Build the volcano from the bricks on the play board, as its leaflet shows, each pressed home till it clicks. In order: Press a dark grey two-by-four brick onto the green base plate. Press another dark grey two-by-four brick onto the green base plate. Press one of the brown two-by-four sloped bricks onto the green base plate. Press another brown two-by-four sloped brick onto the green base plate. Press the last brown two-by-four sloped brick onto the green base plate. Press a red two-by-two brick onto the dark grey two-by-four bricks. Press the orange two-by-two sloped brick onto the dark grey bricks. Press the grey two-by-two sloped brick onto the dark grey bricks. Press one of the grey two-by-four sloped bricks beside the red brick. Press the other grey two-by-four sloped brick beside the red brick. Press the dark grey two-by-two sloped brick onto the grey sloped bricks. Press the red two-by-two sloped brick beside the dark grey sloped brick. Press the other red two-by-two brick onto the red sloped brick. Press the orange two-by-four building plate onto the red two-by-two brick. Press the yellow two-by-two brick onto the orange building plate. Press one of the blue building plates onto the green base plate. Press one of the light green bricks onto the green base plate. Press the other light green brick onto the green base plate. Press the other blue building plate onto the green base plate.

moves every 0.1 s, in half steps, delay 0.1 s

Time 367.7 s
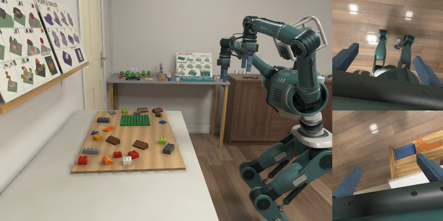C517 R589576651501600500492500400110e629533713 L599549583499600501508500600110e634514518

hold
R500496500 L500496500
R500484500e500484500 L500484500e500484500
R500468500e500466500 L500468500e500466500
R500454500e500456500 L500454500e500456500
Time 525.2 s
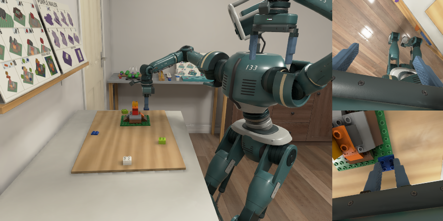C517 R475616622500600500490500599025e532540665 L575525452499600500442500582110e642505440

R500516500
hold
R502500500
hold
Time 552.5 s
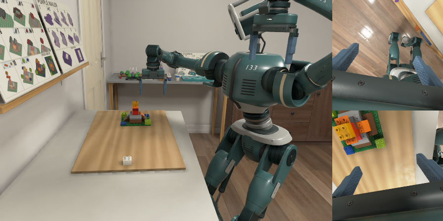C517 R485586589500600500599500511110e513549656 L575525452499600500442500582110e642505440

hold
hold
hold
hold
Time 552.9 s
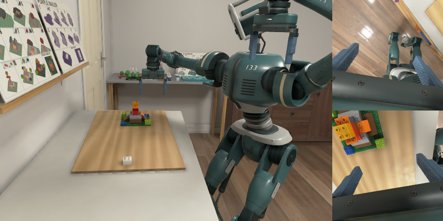C517 R485586589500600500599500511110e513549656 L575525452499600500442500582110e642505440

done
